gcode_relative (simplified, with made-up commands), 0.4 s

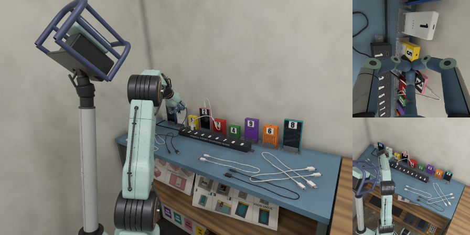R 561 296 157, 64 13 -76, 74 -37 56, 3, tips 0 -9 130, 8 4 133, -9 3 133. Base. Camera -293 -459 527, 69 64 -34, 65 -75 -11

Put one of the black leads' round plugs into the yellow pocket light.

G91 G1 X54.3 Y-17.1 Z-10.8 A-13.9 B-6.8 C8.4 S0.0
